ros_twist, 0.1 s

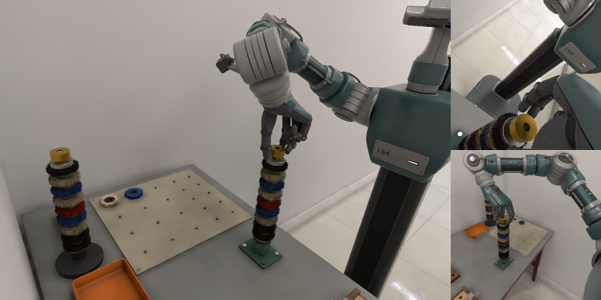R 475 -106 285, 0 1 -100, -100 -6 0, 43, tips 16 18 124, 24 76 125, 7 76 125, -10 40 62, -22 40 56. Base. Camera 922 235 535, -60 -68 -43, -77 64 8

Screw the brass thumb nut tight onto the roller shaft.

twist: {linear: {x: -0.005, y: 0.001, z: 0.005}, angular: {x: -0.07, y: -0.03, z: 1.88}}
gripper: {position: 0.044}
thumb: {thumb_x: 0.000, thumb_y: 0.000, thumb_z: 0.000}
index: {index_x: 0.000, index_y: 0.000, index_z: 0.000}
middle: {middle_x: 0.000, middle_y: 0.000, middle_z: 0.000}
ring: {ring_x: 0.000, ring_y: 0.000, ring_z: 0.000}
little: {little_x: 0.002, little_y: -0.001, little_z: 0.010}
cmd_vel: {linear: {x: 0.000, y: 0.000}, angular: {z: 0.00}}
